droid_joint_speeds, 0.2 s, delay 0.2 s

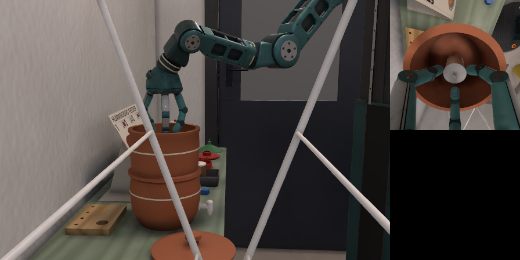R joints -6 35 70 -29 -76 -134, 620 3 249, 0 0 -100, -76 65 0, 52, tips 0 -35 152, 29 17 152, -29 17 152. Torso joints 831. Base. Camera 857 1001 418, -30 -94 -17, -95 31 -1

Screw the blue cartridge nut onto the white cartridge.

[0.15, -0.15, 0.82, 0.06, -0.56, -0.36, 0.60, 0.000, 0.000, 0.000, 0.000, 0.000, 0.000, 0.000, 0.000, 0.000, 0.000, 0.000, 0.000, 0.00]
